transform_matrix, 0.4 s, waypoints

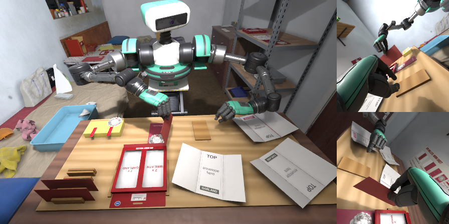R 530 -7 149, 21 24 -95, 33 90 30, 0, tips 15 40 124, 17 51 125, 6 45 63, -10 42 56, -22 42 51. L 480 229 89, 1 -63 -78, -2 78 -63, 2, tips 15 -33 125, 16 -56 126, 6 -44 74, -10 -40 66, -21 -39 60. Base. Camera 1009 19 542, -80 -2 -60, 1 100 -5
right matrix: -0.921 0.329 0.210 0.530 0.374 0.897 0.237 -0.007 -0.110 0.296 -0.949 0.149; gripper: 0.000; thumb: 0.015 0.040 0.124; index: 0.017 0.051 0.125; middle: 0.006 0.045 0.063; ring: -0.010 0.042 0.056; little: -0.022 0.042 0.051
left matrix: -1.000 -0.022 0.010 0.480 -0.024 0.778 -0.627 0.229 0.006 -0.627 -0.779 0.089; gripper: 0.002; thumb: 0.015 -0.033 0.125; index: 0.016 -0.056 0.126; middle: 0.006 -0.044 0.074; ring: -0.010 -0.040 0.066; little: -0.021 -0.039 0.060
base: 0.000 0.000 0.000

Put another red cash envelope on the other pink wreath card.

right matrix: -0.981 -0.149 0.125 0.480 -0.082 0.901 0.425 0.103 -0.176 0.407 -0.896 0.147; thumb: 0.016 0.051 0.120; index: 0.019 0.041 0.121; ring: -0.010 0.042 0.057
left matrix: -1.000 -0.022 0.011 0.481 -0.024 0.778 -0.627 0.229 0.006 -0.627 -0.779 0.089; gripper: 0.001; thumb: 0.015 -0.038 0.125; index: 0.016 -0.056 0.125; middle: 0.006 -0.044 0.075; ring: -0.009 -0.040 0.066; little: -0.021 -0.039 0.059
